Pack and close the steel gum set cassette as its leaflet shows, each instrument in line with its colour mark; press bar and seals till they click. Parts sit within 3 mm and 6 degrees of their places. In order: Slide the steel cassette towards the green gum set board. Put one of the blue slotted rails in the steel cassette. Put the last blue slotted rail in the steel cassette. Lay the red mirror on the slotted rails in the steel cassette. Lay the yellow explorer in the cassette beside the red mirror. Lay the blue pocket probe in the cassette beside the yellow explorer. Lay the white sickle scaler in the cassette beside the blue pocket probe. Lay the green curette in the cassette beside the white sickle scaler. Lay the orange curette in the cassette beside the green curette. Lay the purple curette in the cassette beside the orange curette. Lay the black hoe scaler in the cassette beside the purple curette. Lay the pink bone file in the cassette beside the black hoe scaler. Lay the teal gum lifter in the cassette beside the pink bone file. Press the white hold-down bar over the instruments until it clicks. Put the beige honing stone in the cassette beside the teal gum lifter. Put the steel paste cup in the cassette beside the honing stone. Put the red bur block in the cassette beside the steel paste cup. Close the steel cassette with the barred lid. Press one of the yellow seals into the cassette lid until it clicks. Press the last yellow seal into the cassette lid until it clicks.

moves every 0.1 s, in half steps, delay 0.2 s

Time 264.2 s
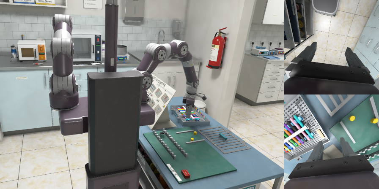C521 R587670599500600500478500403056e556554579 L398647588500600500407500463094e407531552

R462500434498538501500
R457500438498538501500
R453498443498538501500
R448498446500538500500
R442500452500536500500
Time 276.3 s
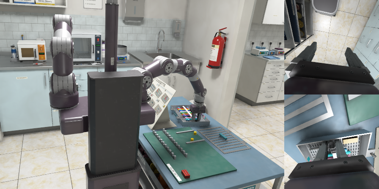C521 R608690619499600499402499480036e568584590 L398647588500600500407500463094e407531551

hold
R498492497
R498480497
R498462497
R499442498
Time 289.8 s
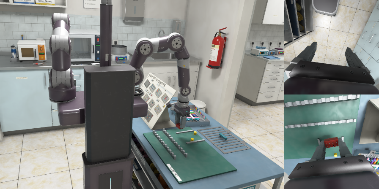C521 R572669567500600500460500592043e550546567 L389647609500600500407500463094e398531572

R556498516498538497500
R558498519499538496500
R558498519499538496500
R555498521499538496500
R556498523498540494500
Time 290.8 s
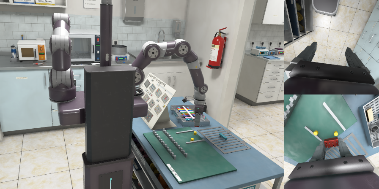C521 R600670578503600495525504597043e560556576 L389647609500600500407500463094e398531572

R542498542501538494500
R540498546501538494500
R535498549500540493500
R528498553500540493500
R522496555501538494500
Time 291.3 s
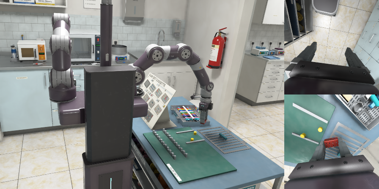C521 R612670590505600492558503581043e563563583 L389647609500600500407500463094e398531572

R516498557501538494500
R512500559502538492500
R511504560502538492500
R510506558503538493500
R509512557503538493500
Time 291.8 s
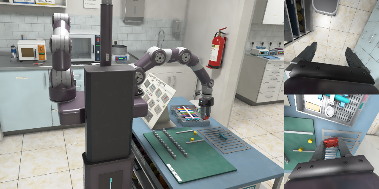C521 R618670605508599490583499555043e564569593 L389647609500600500407500463094e398531572

R509518554503538493500
R508526545503534493500
R505530533501528494500
R503532519501516494500
R500530507501506497500
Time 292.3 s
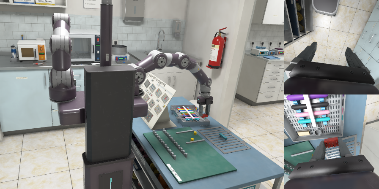C521 R620676619509599488597494524043e564580601 L389647609500600500407500463094e398531572

R498518501
hold
hold
hold
hold
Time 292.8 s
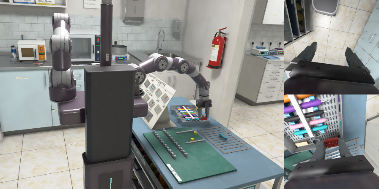C521 R621681621510599487598493520043e565585602 L389647609500600500407500463094e398531572

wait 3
R499500498
R501504497
R502508499
R502508499
R501508497
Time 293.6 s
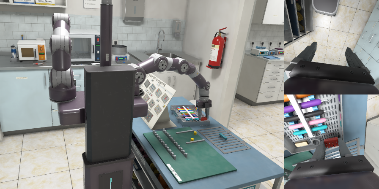C521 R621682621510599487598493519043e565586602 L389647609500600500407500463094e398531572

R499508496
R499508498
R499510498
R499510498
R499508498
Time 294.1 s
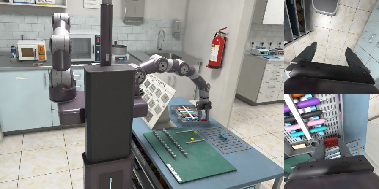C521 R621685621510599487598493520043e565589602 L389647609500600500407500463094e398531572

R499506498
R497504499
R496502498
R493500497
R492498496498500501500
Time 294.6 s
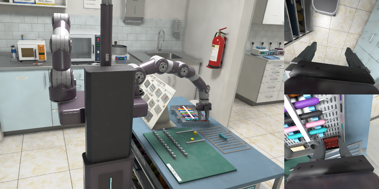C521 R621688621510599487598493520043e565591602 L389647609500600500407500463094e398531572

R495500496499500506500
R499500498498500508500
hold
R497498499501500502500
R497498502
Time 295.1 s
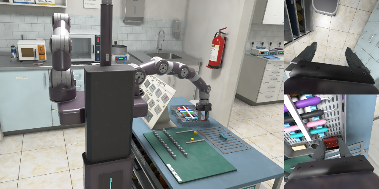C521 R621688621506599486598497520043e566593602 L389647609500600500407500463094e398531572

R496498505503500501500e504500502
R497498502508500502500e507490496 Le501500502
R497500499514500503500
R498500497517500503500
R498500497515500505500
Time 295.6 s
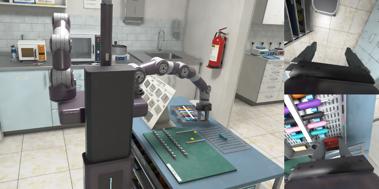C521 R621688622504600493598497519043e567591601 L389647609500600500407500463094e398531573

R499500498511500502500
R499502498
R499502498503500501500
R499502498
hold
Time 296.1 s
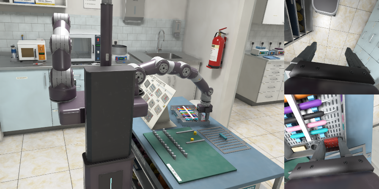C521 R621689622502600500598498519043e568591598 L389647609500600500407500463094e398531573

hold
R499500498500500500514
R499500498500500500507
hold
hold
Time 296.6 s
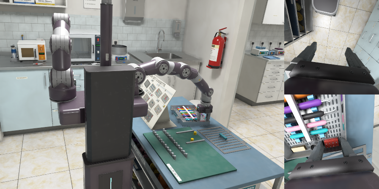C521 R621690622502600500598498519053e568592598 L389647609500600500407500463094e398531573

R498492497
R498478497
R499460498502502499500
R499446496502506499500
R502442489500514500500
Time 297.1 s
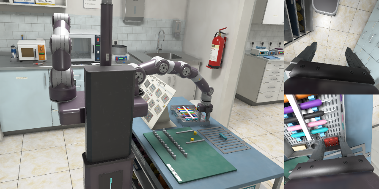C521 R621686621503600501598497519050e568587598 L389647609500600500407500463094e398531573

R505448482500526500500
R508456473500534500540
R513464465503538501540
R516472458503538501540
R518478455502538499510
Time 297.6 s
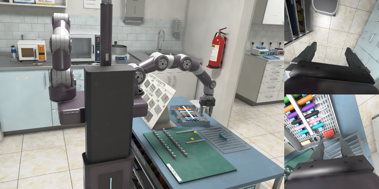C521 R623673616503600501600497495083e568577594 L389647609500600500407500463094e398531573

R517484453500538500500
R519488452502536499500
R519492452502536499500
R518494450503536501500
R518496450503536501500
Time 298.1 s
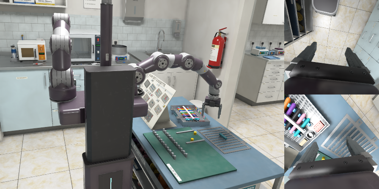C521 R628670604504600501592497461093e570575587 L389647609500600500407500463094e398531573

R519500452502538499500
R519502452502538499500
R519502452502536499500
R519500452502536499500
R516504451502536499500
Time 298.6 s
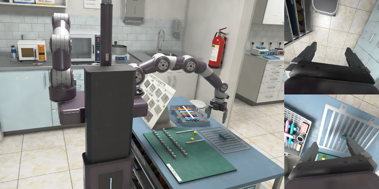C521 R635670590505600502571498429093e573577580 L389647609500600500407500463094e398531573

R517508453502536499500
R517512453502538499500
R516514458502536499500
R513520465502530499500
R510522472502522499500
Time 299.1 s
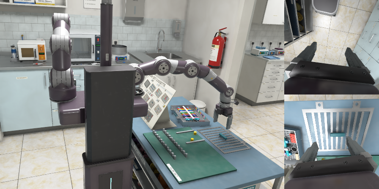C521 R639673580505600502546499411093e575583573 L389647609500600500407500463094e398531573

R505526482500512500500
R501522490
R499512496
hold
hold
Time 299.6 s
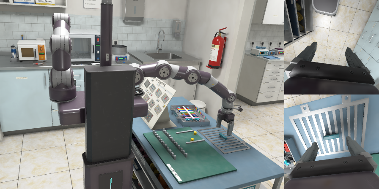C521 R641679575505600502536500407093e576590571 L389647609500600500407500463094e398531573

hold
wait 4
R497506499500500500486
R498518501
R498528501500498500500
R498534501
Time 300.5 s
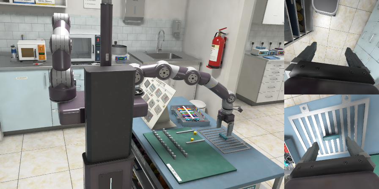C521 R641681576505600502536500407079e576593571 L389647609500600500407500463094e398531573

R500534500e503536501 Le500500500
R500530500e500536500
R498522501e498532501
R498514501e500522500 Le502500499
Re500512500
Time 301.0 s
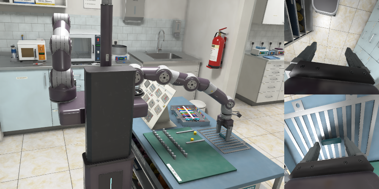C521 R641690576505600502537500407079e576602571 L389647609500600500407500463094e398531572

hold
hold
hold
R499498498500500500460
R497498499500500500460
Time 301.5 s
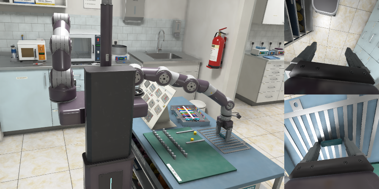C521 R641691576505600502537500407079e576603571 L389647609500600500407500463094e398531573

R497498499500500500460
R497498499500500500490
R497498499500500500490
R497498499500500500490
hold
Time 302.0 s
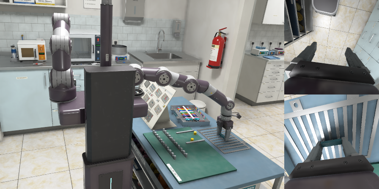C521 R641691576505600502537500407064e576604571 L389647609500600500407500463094e398531573

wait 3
R497482499
R497464499
R498444501500496500500
R495436503500490500500
R493440507500478500500
R489454512498468501500
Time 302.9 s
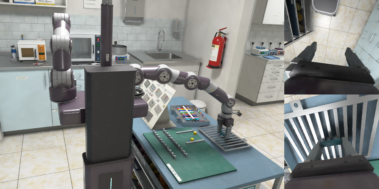C521 R641684576505600502539500408064e576593571 L389647609500600500407500463094e398531573

R488464518498464501500
R487468523498462501500
R484474527498462501500
R483476528497464499500
R481480529498464501500
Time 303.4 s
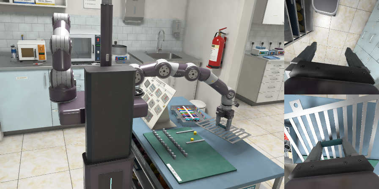C521 R638673581503600502568499427064e575583574 L389647609500600500407500463094e398531573

R479484530498464501500
R481488529498464501500
R482488531498464501500
R480490532499464503500
R479492533500462500500
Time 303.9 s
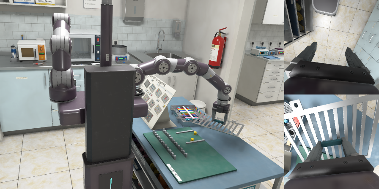C521 R634670589502600501588498452064e573578579 L389647609500600500407500463094e398531573

R479494533500462500500
R480494532498464501500
R480496532499464503500
R480496532501464502500
R480496532501464502500
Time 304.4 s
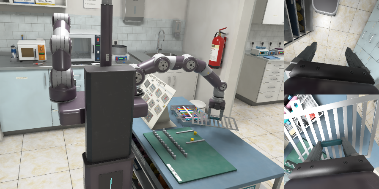C521 R629670598500600500599500489064e571575584 L389647609500600500407500463094e398531573

R481494529500464500500
R479494530500464500500
R480496532499464503500
R480496532499464503500
R480496532501462502500e497494521 Le501502502
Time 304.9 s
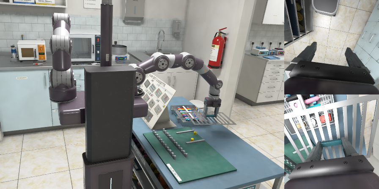C521 R624670607499600500597501523064e569574589 L389647609500600500407500463094e398531573

R480494532501462502500
R479494530501464502500
R479496530500464500500
R480496532500464500500
R480496532501464502500
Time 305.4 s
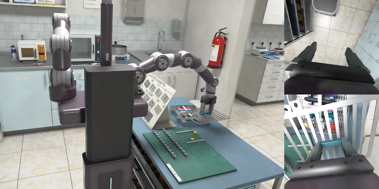C521 R620670615498600500585502553064e567572595 L389647609500600500407500463094e398531573

R480496532502464503500
R481496529501464502500
R481496529501464502500
R479494530501464502500
R480496532501464502500
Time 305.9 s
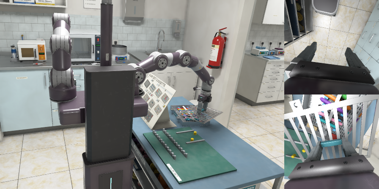C521 R615670624497600499562503579064e565573600 L389647609500600500407500463094e398531573

R479496530501464502500
R479498530503464501500
R481496529503464501500
R482496531502464503500
R482498531502464503500
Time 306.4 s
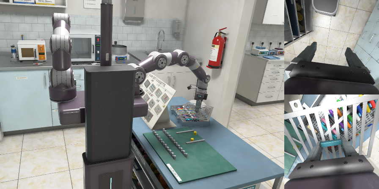C521 R610670633495600499531502595064e563574605 L389647610500600500407500463094e398531573

R480500532503464501500
R479502530503464501500
R481500529501464502500
R483502525501468502500
R484506523503474501500
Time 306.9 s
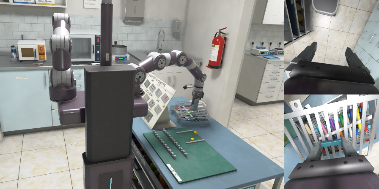C521 R605671641494600499496501600064e560576610 L389647610500600500407500463094e398531573

R487510520503484501500
R489514517
R493508507
hold
hold
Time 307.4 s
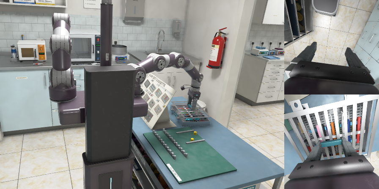C521 R602675648493600499480500598064e559580613 L389647610500600500407500463094e398531573

hold
hold
R499496498
hold
hold
hold
